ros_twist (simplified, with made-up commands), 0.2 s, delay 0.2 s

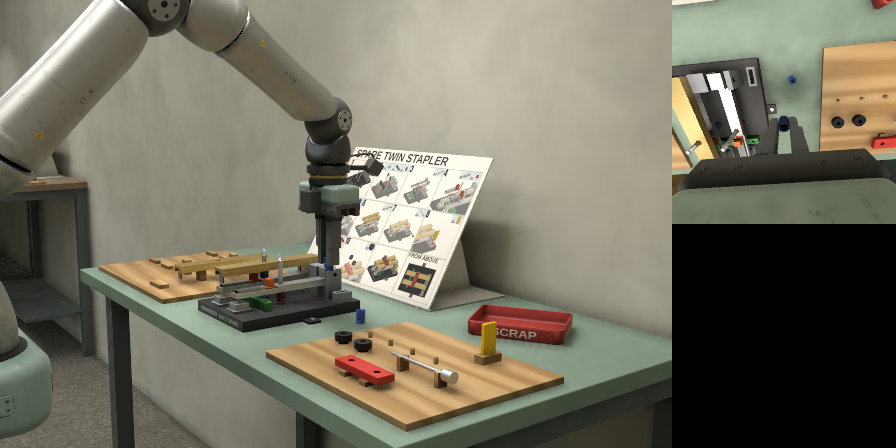R 600 -14 116, 0 0 -100, 0 -100 0, 15. Base. Camera -118 -1070 373, 56 81 -16, 82 -57 0

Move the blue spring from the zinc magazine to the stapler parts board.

twist: {linear: {x: 0.067, y: -0.196, z: -0.079}, angular: {x: 0.00, y: 0.00, z: 0.00}}
gripper: {position: 0.000}
cmd_vel: {linear: {x: 0.000, y: 0.000}, angular: {z: 0.00}}
